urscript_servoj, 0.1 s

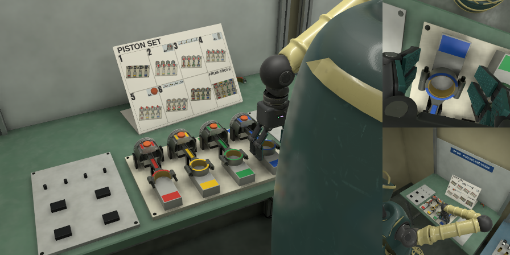R joints 121 54 37 135 -97 -59 -94, 509 -246 53, 0 0 -100, 19 98 0, 88. Torso joints 741. Base. Camera -108 410 675, 72 -46 -52, -56 -82 -5
servoj([2.1057, 0.9369, 0.6473, 2.3541, -1.6902, -1.0212, -1.6381])
rq_move(56)
set_torso([0.741])
set_base([0.000, 0.000, 0.0000])

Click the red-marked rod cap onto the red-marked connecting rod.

servoj([2.1686, 0.9579, 0.6611, 2.3630, -1.6184, -1.0594, -1.6631])
set_base([0.000, 0.000, 0.0001])
